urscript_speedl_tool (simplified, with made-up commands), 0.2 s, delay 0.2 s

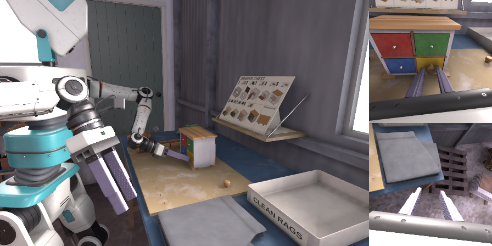R -130 265 413, 44 88 -16, -5 -15 -99, 55. L 2 395 975, 87 42 25, 34 -16 -92, 33. Base. Camera 448, 0 22 98, 100 0 0

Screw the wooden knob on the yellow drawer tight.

right: speedl(in_tool([0.000, 0.000, 0.000, 0.00, 0.00, 0.00]), a=5)
right: rq_move(146)
left: speedl(in_tool([0.001, -0.005, -0.007, -0.48, -0.02, -1.00]), a=5)
left: rq_move(214)
set_base([0.000, 0.000, 0.00])
